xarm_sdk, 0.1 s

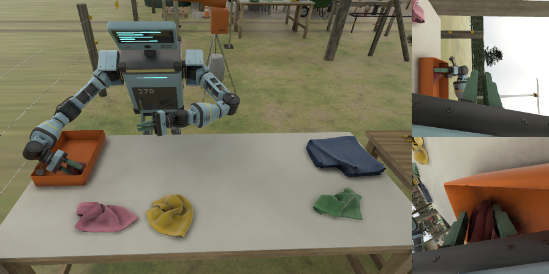R 600 -354 45, 3 79 -62, 0 -62 -79, 46. L 578 -21 274, 43 -90 7, -23 -4 97, 11. Base. Camera 1580 203 931, -81 6 -58, 7 100 1
right.set_servo_cartesian([599.9, -354.5, 45.3, -128.0, -0.9, -1.6])
right.set_gripper_position(352)
left.set_servo_cartesian([577.5, -20.8, 274.0, 85.9, -12.7, 26.7])
left.set_gripper_position(83)
base.move(0.0, 0.0, 0.0)

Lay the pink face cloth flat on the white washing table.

right.set_servo_cartesian([599.9, -364.0, 48.9, -129.3, -0.9, -1.5])
left.set_servo_cartesian([577.6, -20.8, 274.0, 86.1, -12.8, 26.7])
base.move(0.0, 0.1, 0.0)
